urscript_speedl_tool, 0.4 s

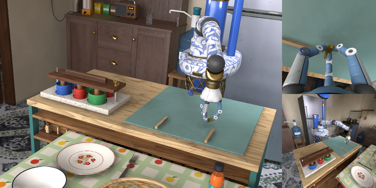R 335 650 1363, 0 100 1, 56 -1 83, 16, tips 0 -17 146, 13 8 146, -13 7 146. Base. Camera 698, 2 38 93, 100 -6 0

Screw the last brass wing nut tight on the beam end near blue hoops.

speedl(in_tool([-0.001, 0.001, -0.202, 0.00, 0.00, 0.00]), a=5)
rq_move(253)
set_thumb([0.000, 0.000, 0.000])
set_index([0.002, -0.003, -0.001])
set_middle([0.000, 0.000, 0.000])
set_base([0.000, 0.000, 0.000])
